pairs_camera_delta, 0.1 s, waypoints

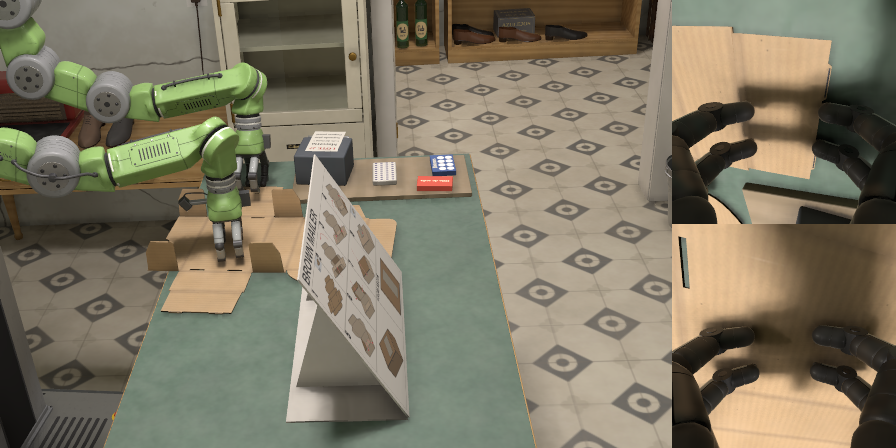R -218 56 1880, 7 87 50, -11 -49 87, 44, tips 19 -30 131, 18 30 131, -18 31 131, -18 -30 130. L -195 -76 2101, 3 96 29, 14 -29 95, 50, tips 18 34 132, 18 -31 131, -18 -31 130, -18 34 131. Base. Camera 949, -6 -87 -49

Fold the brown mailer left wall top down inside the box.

R: position x=-2 y=+12 z=+7 rotation rx=+0.4 ry=-0.5 rz=+0.1 grip=+6 thumb thumb_x=+1 thumb_y=-3 thumb_z=+3 index index_x=+0 index_y=+4 index_z=+2 middle middle_x=+0 middle_y=+1 middle_z=+1 ring ring_x=+0 ring_y=-5 ring_z=+3 | L: position x=-1 y=-17 z=-16 rotation rx=-8.5 ry=-0.1 rz=+1.2 grip=-20 thumb thumb_x=+0 thumb_y=-5 thumb_z=-1 index index_x=+0 index_y=+6 index_z=-2 middle middle_x=+0 middle_y=+6 middle_z=-2 ring ring_x=+0 ring_y=-8 ring_z=-2 | base forward=+0 left=+0 turn_left=+0.0
